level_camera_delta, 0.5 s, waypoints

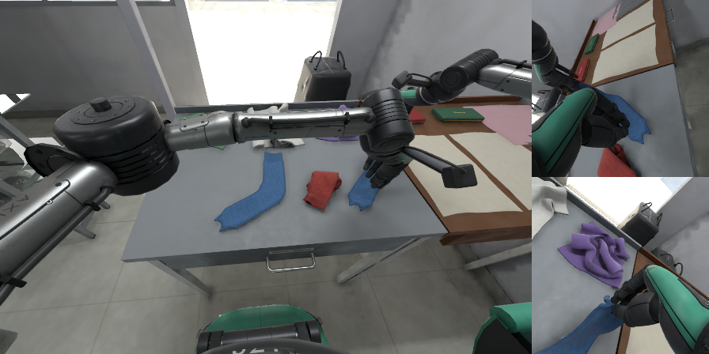R 365 339 475, 0 100 -3, 1 3 100, 0, tips 15 40 125, 23 51 126, 5 50 125, -12 47 122, -28 49 109. L 260 338 261, 1 100 0, -84 1 -54, 0, tips 14 -43 124, 22 -52 126, 4 -50 125, -12 -51 121, -27 -53 110. Base. Head -5 42. Camera 1266, 1 77 63, 100 -1 0

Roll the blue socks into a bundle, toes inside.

R500500500t503522491i497487494m500495497r500501500l500500500 L512513515501488500552t500531500i500471500m500474500r499473501l500471501 B500500500 E500501
